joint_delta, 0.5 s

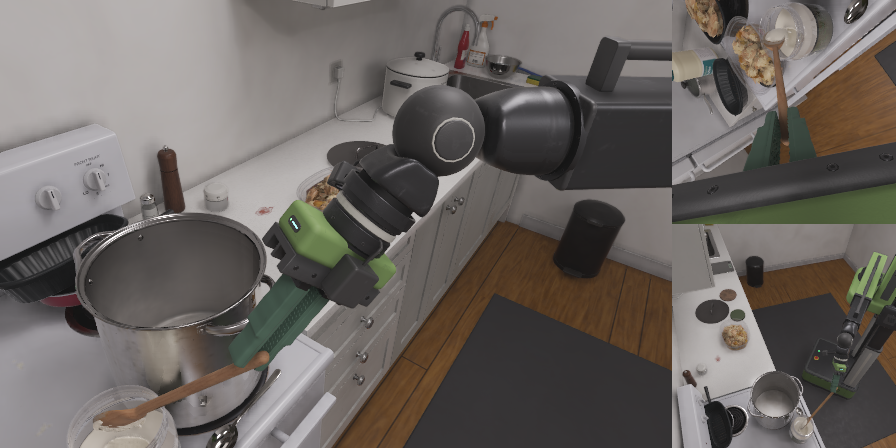R joints -88 163 13 -52 68, 37 841 1260, -15 62 -77, 21 -74 -64, 11. Torso joints 952. Camera -253 837 1602, 80 -19 -57, -18 -98 6

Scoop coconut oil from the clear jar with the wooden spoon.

R493434449568289489
